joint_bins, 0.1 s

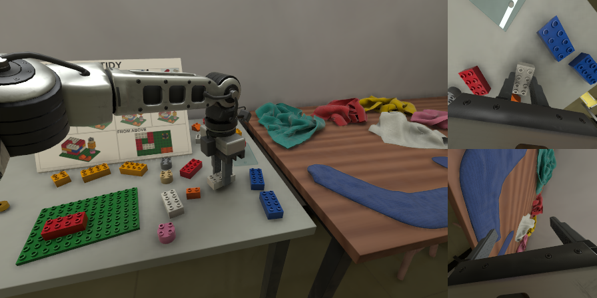R joints -5 46 47 130 -119 78 -111, 416 -441 133, 91 0 -42, 38 44 81, 110. L joints 107 3 -111 60 -66 82 -4, 530 6 29, 0 0 -100, -83 -56 0, 30. Torso joints 218. Base. Head 0 30. Camera 131 0 336, 87 0 -50, 0 -100 0

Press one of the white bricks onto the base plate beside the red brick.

128 128 128 128 128 128 128 255 138 142 126 144 132 130 148 3 128 128 128 128 128 128
